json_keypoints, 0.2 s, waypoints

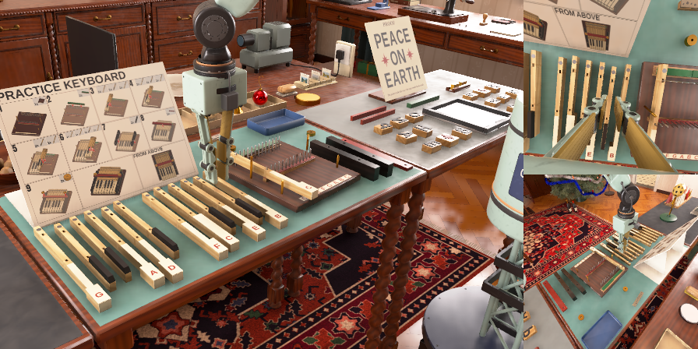R 745 -492 70, -2 0 -100, -100 -1 2, 20. Base. Camera 1409 386 624, -60 -66 -45, -75 66 3
{"arm": {"points": [747.6, -492.5, 190.3, 765.1, -492.0, 70.0, 725.6, -492.2, 70.7]}, "base": [0.0, 0.0, 0.000]}

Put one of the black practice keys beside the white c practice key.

{"arm": {"points": [746.8, -490.3, 183.4, 766.5, -490.6, 63.4, 727.0, -490.8, 63.4]}}
